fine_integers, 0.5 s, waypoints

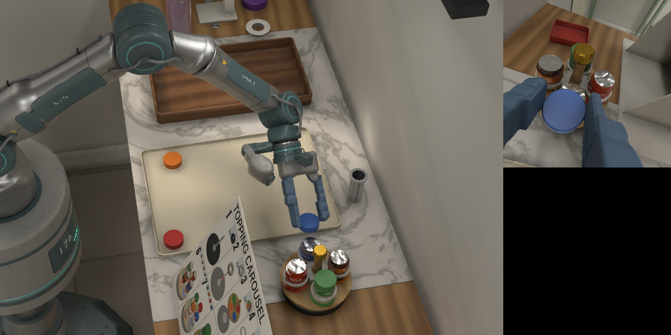R 691 87 140, 36 -71 -60, -89 -46 2, 45. Base. Camera 806 -996 1589, -13 63 -76, 97 23 3
69127,8717,14000,21015,-12660,10338,4550,0,0,0

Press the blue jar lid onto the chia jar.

70268,5681,12652,20934,-12627,10394,3601,16,12,-1
